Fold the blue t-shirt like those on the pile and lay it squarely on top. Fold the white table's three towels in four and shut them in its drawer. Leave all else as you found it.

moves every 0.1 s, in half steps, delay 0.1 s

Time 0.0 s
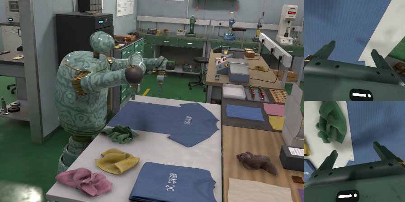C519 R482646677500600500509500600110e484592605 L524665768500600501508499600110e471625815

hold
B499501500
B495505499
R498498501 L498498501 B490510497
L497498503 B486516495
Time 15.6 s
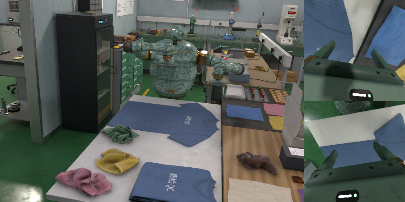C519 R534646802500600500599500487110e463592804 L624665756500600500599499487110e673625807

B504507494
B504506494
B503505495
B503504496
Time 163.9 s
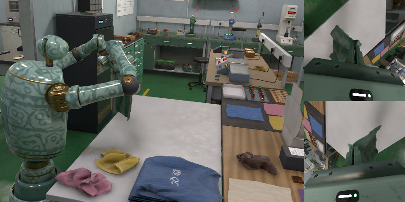C519 R480613658545585527427553456004e478600583 L451613707545585527573447544004e383599741

R498498501 B516561445
B517565442
B519568440
B519571438
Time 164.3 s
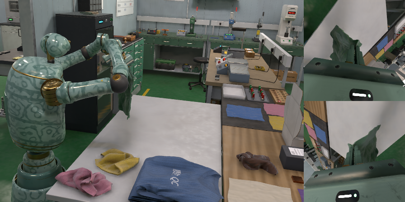C519 R479613663549585520421553468004e465599589 L458613715549585520579447532004e396599760

R500500500501502502500 B519572437
B520572436
B520572437
B520571438
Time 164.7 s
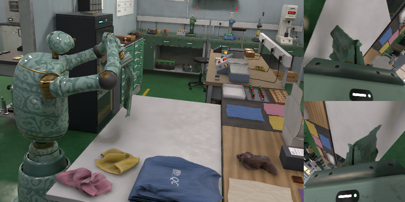C519 R478613669551585511417553483004e451599599 L467613724552585510583447517004e415599779

B519569439
B518567441
B517564444
B516560447
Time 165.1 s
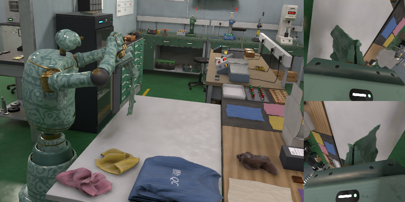C519 R479613675552585501415552499004e439599611 L478613731553585501585447502004e436599795

B514555451
B512549456
R499498498500500500500 B511543462
B509537468
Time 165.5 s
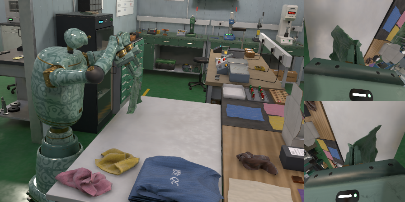C519 R480613679552585493416552512004e431599623 L488613736552585492584447488004e458599805

B507531473
B506524479
B504517485
B502509492
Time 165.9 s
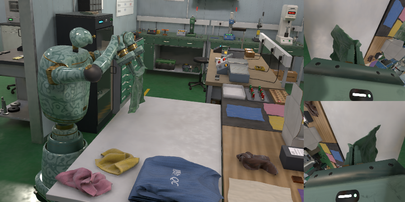C519 R481613682551585489417552517004e428599628 L493613737551585489583447483004e466599808

hold
hold
hold
hold
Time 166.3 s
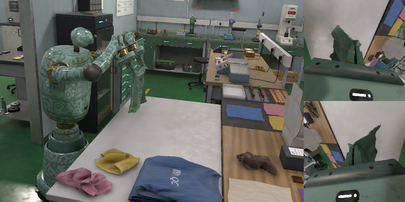C519 R481613682551585489417552519004e428599629 L494613737551585488583447482004e468599808

hold
hold
hold
hold
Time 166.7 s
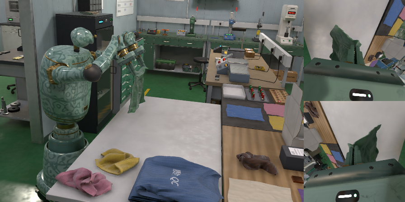C519 R481613682551585489417552519004e428599629 L494613737551585488583447482004e468599809

R503506500501500502500 L503506500501500502500
R510512499501500504500 L508514501502500506500
R517522499502500509500 L517522499502500509500
R521530498503500513500 L523528499502500512500
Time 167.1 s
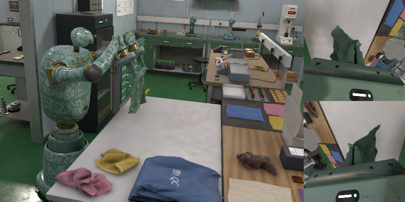C519 R482615682550586489416551519004e428601629 L494615737550586489584449481004e468600808

R526538497503500516500 L526536499503500516500
R529542497503500516500 L528542500504500517500
R531544497504500517500 L530544498504500517500
R531544497504500517500 L530544498504500517500
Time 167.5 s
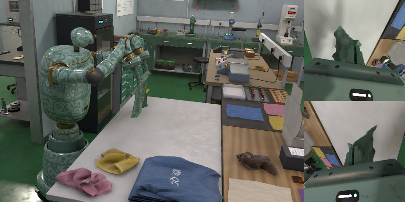C519 R488622681541591491411542519004e431605632 L500622737540591491589459481004e470605806

R524542498504500517500e515530521 L523544499504500517500
R513544500503500516500e511530517 L511544501503500516500e505532488
R494546502503500513500 L494544502503500513500
R478546505502500512500 L477546507502500512500
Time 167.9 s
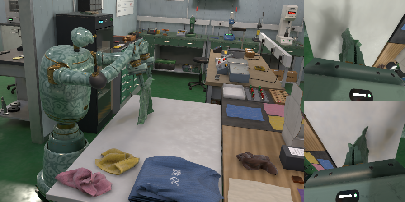C519 R493631680529596494407529520004e434612636 L505632736529596494593471480004e471611803

R463538505501500510500 L461538509502500512500
R452532509501500510500 L451530510502500509500
R447528511502500509500 L448528510502500509500
R448526510502500509500 L448528510502500509500
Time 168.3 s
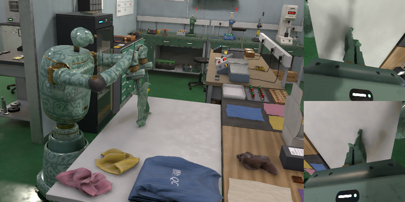C519 R487640682522597495405523521004e433615633 L498640738522597495595477479004e470614806

R448526510502500509500 L449528511503500510500
R448526510502500509500e490512485 L449526511503500510500e496510517
R448530510502500512500 L448528510501500510500
R452532509502500512500 L451530510501500510500
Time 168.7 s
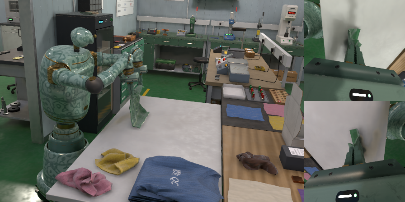C519 R476646684517598497404517521004e430617629 L488646740516599497596483479004e470616810

R454532510501500510500 L451534510503500510500
R452532509502500509500 L454534510503500510500
R452534509502500509500 L454532510502500509500
R452534509502500509500 L452532509502500509500
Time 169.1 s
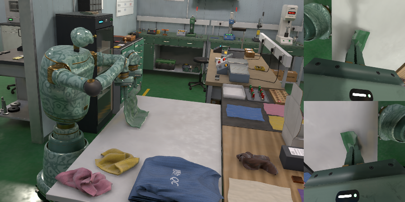C519 R466653686511599498403511521004e428619627 L478653742510599498597489479004e469618813

R452534509501500510500 L452534509502500509500
R452534509502500512500e493524495 L454532510501500510500e496526508
R458530509502500509500 L458530509502500509500
R465526508502500506500 L462526508502500509500
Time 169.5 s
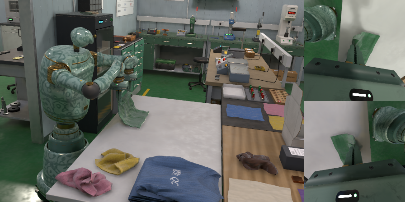C519 R455662688503600499402503521004e426625624 L468661745504600499598496479004e468624816

R473518505502500506500 L471520506
R479512502 L480512504501500504500
R488506502500500503500 L488506502
hold
